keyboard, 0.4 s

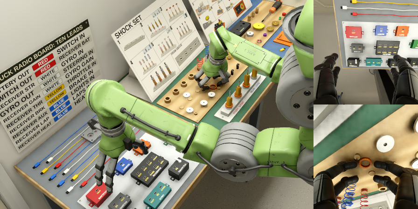R 139 906 1053, -10 97 24, -93 0 -38, 34, tips 18 -25 131, 18 25 131, -18 24 131, -18 -25 131. L -156 758 566, 0 100 0, 61 0 79, 126, tips 18 74 147, 18 -74 147, -18 -74 147, -18 74 147. Base. Camera 910, -6 69 72, 100 8 0

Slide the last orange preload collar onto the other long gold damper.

R> f1 x10 thumb 0 7 0 index 0 -5 0 middle 0 -5 0 ring 0 4 0
